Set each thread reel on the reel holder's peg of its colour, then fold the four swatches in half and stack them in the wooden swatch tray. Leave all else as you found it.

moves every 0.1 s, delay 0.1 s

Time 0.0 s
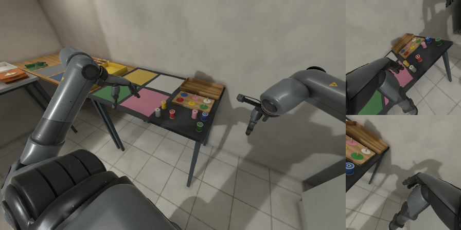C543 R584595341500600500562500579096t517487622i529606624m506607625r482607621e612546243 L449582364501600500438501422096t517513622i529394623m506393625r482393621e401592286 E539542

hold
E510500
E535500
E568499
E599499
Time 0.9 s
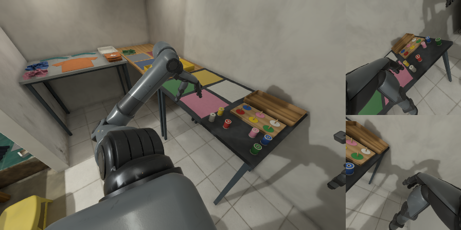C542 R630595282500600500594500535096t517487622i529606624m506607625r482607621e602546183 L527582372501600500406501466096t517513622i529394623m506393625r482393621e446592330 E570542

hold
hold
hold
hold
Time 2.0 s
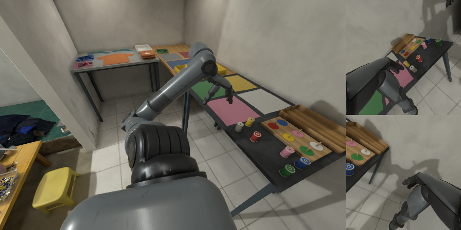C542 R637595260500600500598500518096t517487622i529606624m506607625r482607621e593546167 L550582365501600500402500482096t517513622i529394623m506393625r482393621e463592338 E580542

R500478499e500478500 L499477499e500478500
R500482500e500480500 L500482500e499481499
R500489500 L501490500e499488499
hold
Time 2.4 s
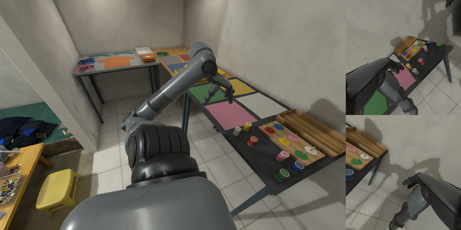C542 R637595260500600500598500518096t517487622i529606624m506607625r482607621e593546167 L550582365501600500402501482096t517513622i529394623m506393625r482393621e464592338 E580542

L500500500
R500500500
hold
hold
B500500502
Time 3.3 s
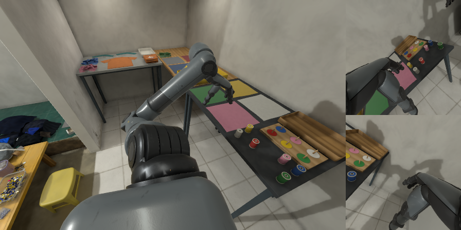C542 R637596260500600500598500518096t517487622i529606623m506607625r482607621e592546166 L550582365500600500402500482096t517513622i529394623m506393625r482393621e464592339 E580542

R499499502 B500500539
B500500545
B500500551
B500500556
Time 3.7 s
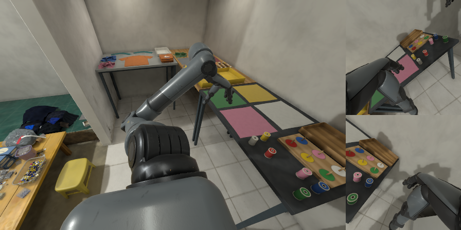C542 R637595260500600500598500518096t517487622i529606623m506607625r482607621e592546165 L550582365500600500402500482096t517513622i529394623m506393625r482393621e465593339 E580542

B500500561
B500500567
R499500501 L499499501 B500500572
B500500576
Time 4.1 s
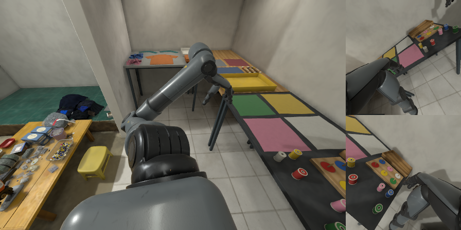C542 R637595260500600500598500518096t517487622i529606623m506607625r482607621e591546164 L550582365500600500402500482096t517513622i529394623m506393625r482393621e466593339 E580542

L499500500 B500500580
B500500582
B500500584
B500500585
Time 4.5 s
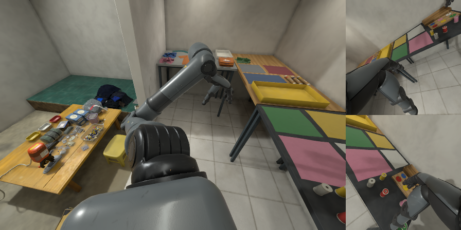C542 R637595260500600500598500518096t517487622i529606623m506607625r482607621e591546164 L550582366501600500402500482096t517513622i529394623m506393625r482393621e466593339 E580542

B500500586
B500500586
B500500585
B500500583
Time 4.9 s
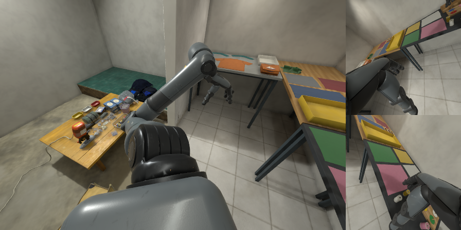C542 R637595260500600500598500518096t517487622i529606623m506607625r482607621e591546164 L550582366501600500402500482096t517513622i529394623m506393625r482393621e466593339 E580542

B500500581
B500500577
B500500573
B500500570
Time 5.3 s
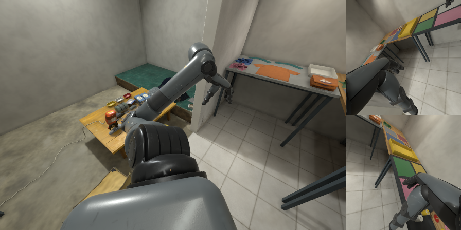C542 R637595260500600500598500518096t517487622i529606623m506607625r482607621e591546164 L550582366501600500402501482096t517513622i529394623m506393625r482393621e466593338 E580542

B500500565
B500500559
B500500553
R501500499 B500500547
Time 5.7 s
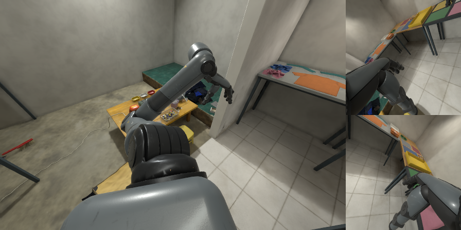C542 R637595260500600500598500518096t517487622i529606623m506607625r482607621e592546165 L550582366501600500402501482096t517513622i529394623m506393625r482393621e465593338 E580542

L501499499 B500500540
R500500499 B500500534
R500500499 B500500526
B500500519
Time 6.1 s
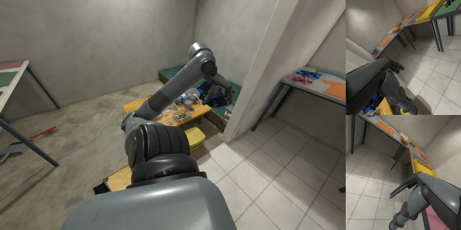C542 R637595260500600500598500518096t517487622i529606623m506607625r482607621e592546166 L550582365501600500402501482096t517513622i529394623m506393625r482393621e464593338 E580542

R500500498 L501500499 B500500511
hold
B505500500
B513500499
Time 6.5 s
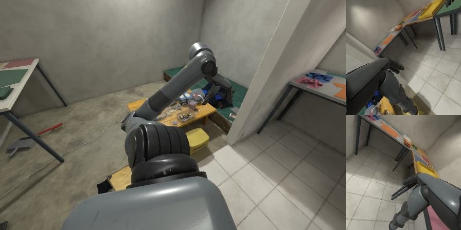C542 R637595260500600500598500518096t517487622i529606624m506607625r482607621e593546167 L550582365501600500402501482096t517513622i529394623m506393625r482393621e463593338 E580542

B522500499
B530500500
B539500500
B546500500
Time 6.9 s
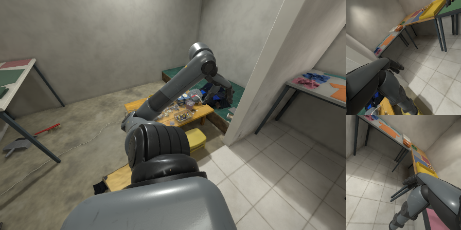C542 R637595260500600500598500518096t517487622i529606624m506607625r482607621e591546166 L551582365501600500402501482096t517513622i529394623m506393625r482393621e462593338 E580542

B552500500
B558500500
B563500500
R502501500 B565500500
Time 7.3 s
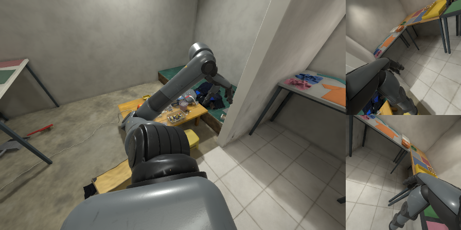C542 R637595260500600500598500518096t517487622i529606623m506607625r482607621e590546166 L551582365501600500402501482096t517513622i529394623m506393625r482393621e460593338 E580542

B569500499
B570500499
B571500500
B569500500
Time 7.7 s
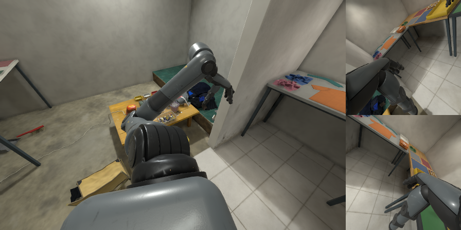C542 R637595260500600500598500518096t517487622i529606623m506607625r482607621e589546166 L550582365501600500402501482096t517513622i529394623m506393625r482393621e460592338 E580542

B569500500
B565500500
B561500500
B556500500
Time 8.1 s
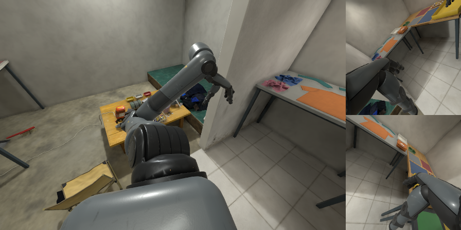C542 R637596260500600500598500518096t517487622i529606623m506607625r482607621e589546166 L550582365500600500402500482096t517513622i529394623m506393625r482393621e460592338 E580542

B551500500
B544500500
B537500500
B529500500
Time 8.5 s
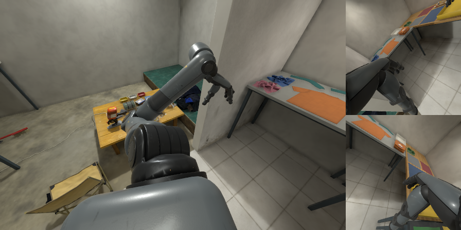C542 R637596260500600500598500518096t517487622i529606623m506607625r482607621e590546166 L550582365500600500402500482096t517513622i529394623m506393625r482393621e461592338 E580542

B520500500
B511500500
B504500499
B500500494
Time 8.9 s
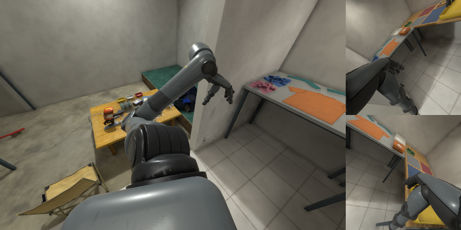C542 R637596260500600500598500518096t517487622i529606623m506607625r482607621e592546167 L550582365500600500402500482096t517513622i529394623m506393625r482393621e462592338 E580542

B499500486
B500500477
L502500499 B500500469
R502501498 B500500462
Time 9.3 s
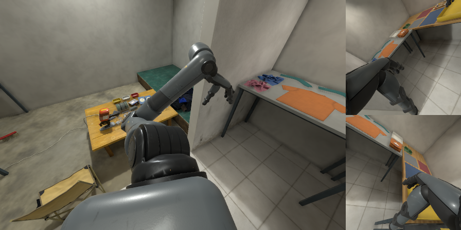C542 R637595260500600500598500518096t517487622i529606623m506607625r482607621e594546168 L551582365501600500402501482096t517513622i529394623m506393625r482393621e462592338 E580542

L501499499 B500500455
L500499499 B500500449
B500500443
R500500499 B500500437
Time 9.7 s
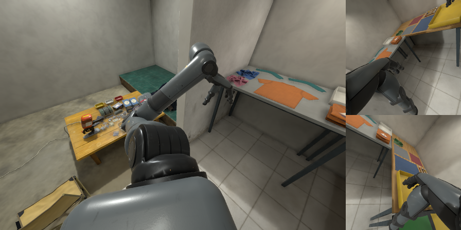C542 R637595259500600500598500518096t517487622i529606623m506607625r482607621e594546169 L551582365501600500402501482096t517513622i529394623m506393625r482393621e461592338 E580542

B500500432
B500500427
R500499499 L500500499 B500500424
R500499499 B500500420
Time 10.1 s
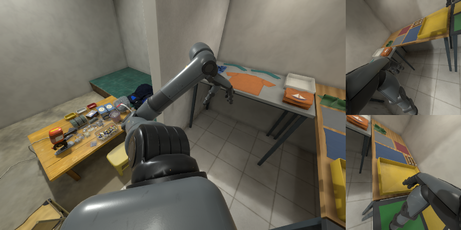C542 R637596259500600500598500518096t517487622i529606623m506607625r482607621e595546169 L551582365501600500402500482096t517513622i529394623m506393625r482393621e460592338 E580542

B500500417
L500499499 B500500416
B500500416
B500500416
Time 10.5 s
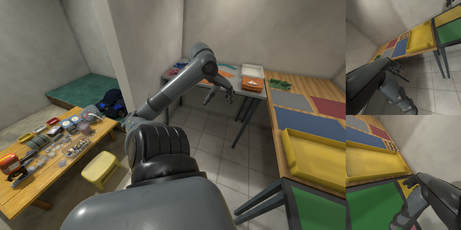C542 R637595259500600500598500518096t517487622i529606623m506607625r482607621e595546169 L551582365500600500402500482096t517513622i529394623m506393625r482393621e460592337 E580542

L500500500 B500500416
B500500417
B500500419
B500500423
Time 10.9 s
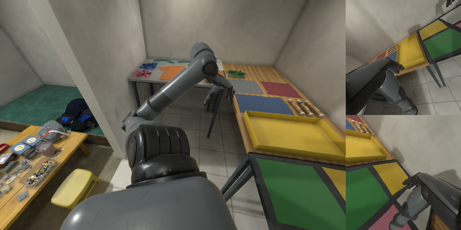C542 R637595259500600500598500518096t517487622i529606623m506607625r482607621e595546169 L551582365500600500402500482096t517513622i529394623m506393625r482393621e460592338 E580542

B500500427
B500500431
L499500500 B500500437
B500500443
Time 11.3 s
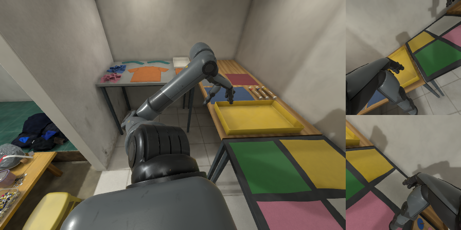C542 R637595259500600500598500518096t517487622i529606623m506607625r482607621e594546169 L551582365500600500402500482096t517513622i529394623m506393625r482393621e461592338 E580542

B500500449
R499500501 B500500455
L499500500 B500500462
B500500470
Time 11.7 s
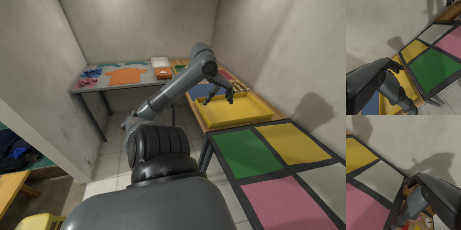C542 R637595259500600500598500518096t517487622i529606623m506607625r482607621e594546168 L551582365500600500402500482096t517513622i529394623m506393625r482393621e462592338 E580542

L499500501 B500500478
R500500501 B500500486
R500500502 L498500501 B500500494
hold
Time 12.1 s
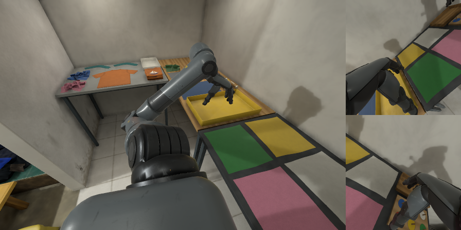C542 R637596259500600500598500518096t517487622i529606623m506607625r482607621e593546167 L551582365500600500402500482096t517513622i529394623m506393625r482393621e463592338 E580542

hold
hold
hold
hold
E490501
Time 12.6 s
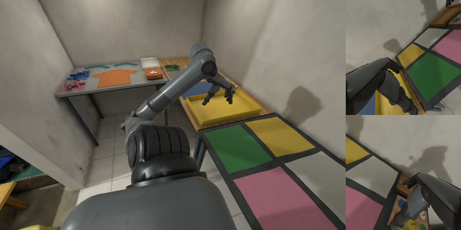C542 R637596260500600500598500518096t517487622i529606623m506607625r482607621e593546167 L550582365501600500402500482096t517513622i529394623m506393625r482393621e463593338 E580542

E469502
E440504
E409506
E381508
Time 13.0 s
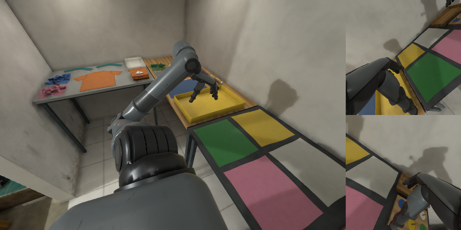C543 R631595280500600500594500533096t517487622i529606623m506607625r482607621e601546182 L529582371501600500406501467096t517513622i529394623m506393625r482393621e447592331 E571543

E358509
E344510
E337511
E339511
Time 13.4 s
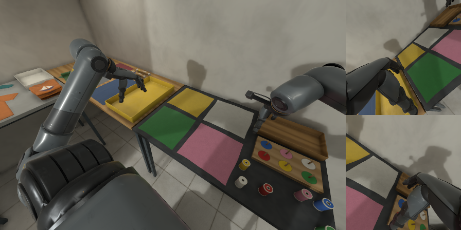C545 R579594345500600500559500581096t517487622i529606623m506607625r482607621e611545247 L444581362501600500441501419096t517513622i529394623m506393625r482393621e399592283 E537545

E349510
E368509
E392507
E423505
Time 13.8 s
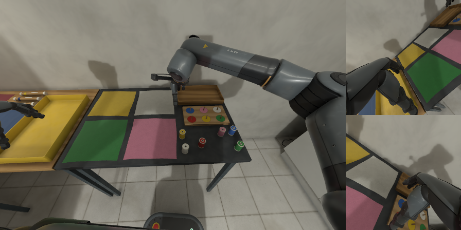C547 R495594369500600500499500600096t517487622i529606623m506607625r482607621e579544309 L376580302500600501501501400096t517513622i529394623m506393625r482393621e388591212 E500547

E456503
hold
hold
hold
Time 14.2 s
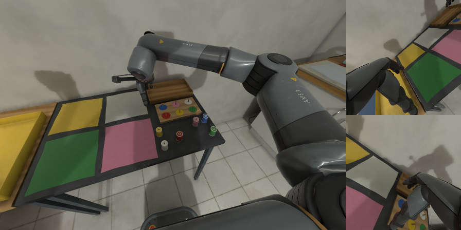C548 R467593365500600500479500598096t517487622i529606623m506607625r482607621e561544324 L364580275500600501521501402096t517513622i529394623m506393625r482393621e394590189 E488548

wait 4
Rr500498500
Rr502475501
Rr505446485
Rr504441459
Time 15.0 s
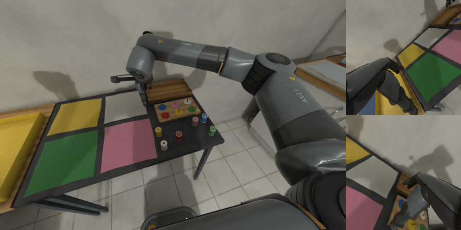C548 R467593365500600500478500598096t517487622i529606623m506607625r484591622e561544324 L364580275500600501521501402096t517513622i529394623m506393625r482393621e394590189 E488548

Rr502462447
Rr500486466
hold
Rr500500495
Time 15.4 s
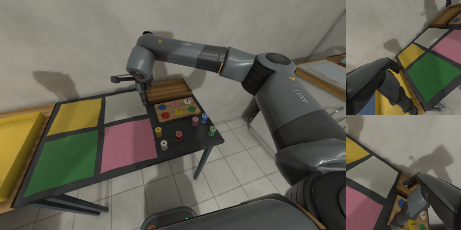C548 R467593365500600500478500598096t517487622i529606623m506607625r487540571e561544324 L364580275500600501521501402096t517513622i529394623m506393625r482393621e394590189 E488548

R503500500t500503501i500497501m500497500
R512502500t500508502i499492501m500491500
R522505500500501500500t500512502i499489501m500488500
R533507499t500510501i499488500m500488500
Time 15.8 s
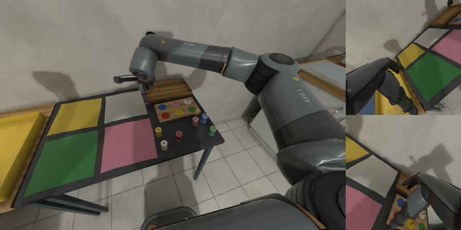C548 R470594365500600500479500598091t517492623i528600625m506601625r487540567e563544324 L364580275500600501521500402096t517513622i529394623m506393625r482393621e394590189 E488548

R540508499500501500500t500511500i499489500m500488500
R542508499500501500500t500509500i500496500m500494500
R542509499t500504500i500495500m500495500
R542509499499501500500t500504500m500496500
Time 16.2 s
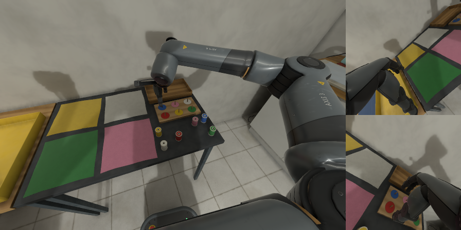C548 R487597365499600501480499598067t517505624i527589625m506589625r487540567e577544320 L364580275500600501521501402096t517513622i529394623m506393625r482393621e394590189 E488548

R542508500t500504500i500498500m500497500r500500499
R542508500500501499500t501523498i499490500m500489499r500500497
R542509499500502499500t500501500i500499500m500499500r500500499
R541509499m500502500r500500501
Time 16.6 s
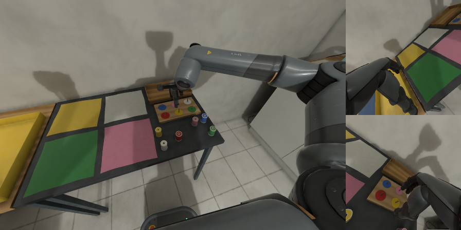C548 R505601365500600501481499598047t517518624i527581625m506581624r487540565e593543312 L364580275500600501521501402096t517513622i529394623m506393625r482393621e394590189 E488548

R541508500
R542508500500501500500
R541509499
R540512500499501500500
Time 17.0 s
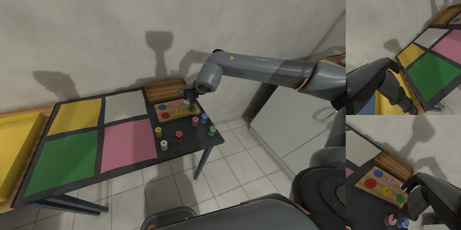C548 R523605365500600501483499599059t517509624i527585625m506585624r487540567e605542302 L364580275500600501521501402096t517513622i529394623m506393625r482393621e394590189 E488548

R539515500
R538519501
R535521501
R528518501
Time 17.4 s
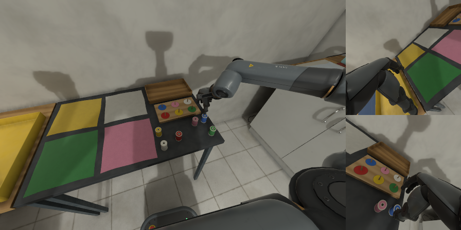C548 R540612365500600500484500599059t517509624i527585625m506585624r487540567e613540291 L364580275500600501521501402096t517513622i529394623m506393625r482393621e394590189 E488548

R520513500
R510506500
hold
hold
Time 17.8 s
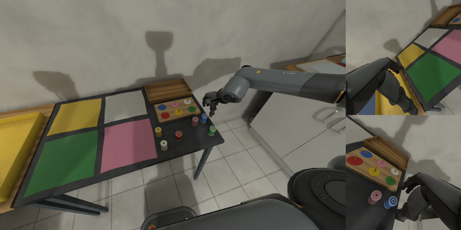C548 R547617365500600500484500599059t517509624i527585625m506585624r487540567e616539287 L364580275500600501521501402096t517513622i529394623m506393625r482393621e394590189 E488548

R499505500
R499510500
R500515500
R500518501
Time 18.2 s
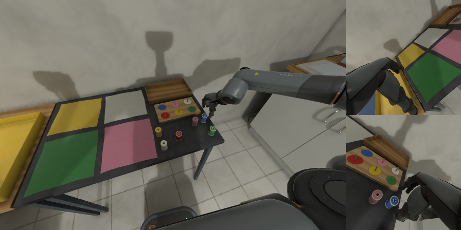C548 R546619365500600500484500599059t517509624i527585625m506585624r487540567e615540288 L364580275500600501521501402096t517513622i529394623m506393625r482393621e394590189 E488548

R500519501501501500500
R500519501
R500518500
R500518500
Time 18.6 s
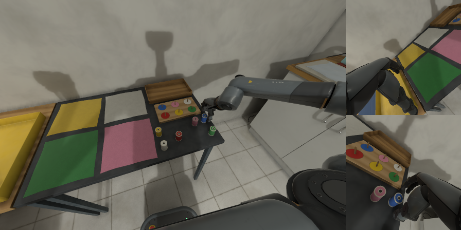C548 R546628366500600500485500599059t517509624i527585625m506585624r487540567e615543290 L364580275500600501521501402096t517513622i529394623m506393625r482393621e394590189 E488548

R500515500
R500510500
R500505500500500499500
hold
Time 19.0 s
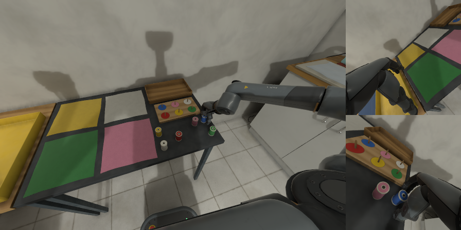C548 R546633366500600500485500599059t517509624i527585625m506585624r487540567e614546291 L364580275500600501521501402096t517513622i529394623m506393625r482393621e394590189 E488548

hold
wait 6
R499500501t500504500i500495500m500495500
R497500501500499501500
R496500501i500495500m500495500
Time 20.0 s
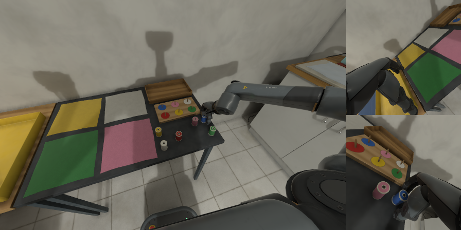C548 R546633366500600500485500599055t517510624i527582625m506583624r487540567e614547292 L364580275500600501521501402096t517513622i529394623m506393625r482393621e394590189 E488548

R497500500t500503500i500495500m500495500
Rt500503500i500495500m500495500
Rt500504500i500495500m500495500
Rt500504500i500495500m500495500
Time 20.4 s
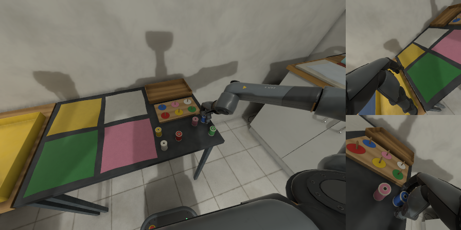C548 R545633366500600500484500599045t517514624i526576625m506576624r487540567e613547292 L364580275500600501521501402096t517513622i529394623m506393625r482393621e394590189 E488548

Rt500504500i500495500m500495500
Rt500505500i499495500m500495500
Rt500505500i499495500m500495500
Rt500506500i499494500m500495500
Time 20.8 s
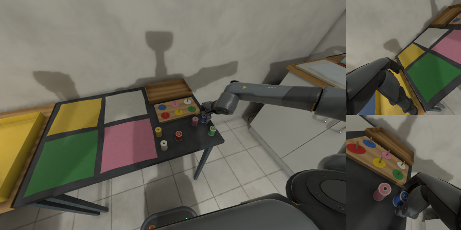C548 R545633366500600500484500599034t517519624i526570625m506570624r487540567e613547292 L364580275500600501521501402096t517513622i529394623m506393625r482393621e394590189 E488548

Rt500506500i499494500m500495500
Rt500506500i499494500m500495500
Rt500501499i500499499m500495500
Rt500505499i500497499m500499500
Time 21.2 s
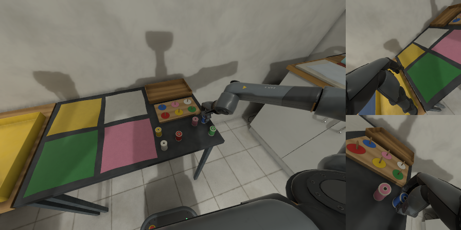C548 R545633366500600500484500599025t517523624i525565625m506565625r487540567e613547292 L364580275500600501521501402096t517513622i529394623m506393625r482393621e394590189 E488548

Rt501512497i500494498m500497498r500500498
Rt501517496i499492498m500495497r500500497
Rt501513497i499493498m500496498
Rm500495498r500500497
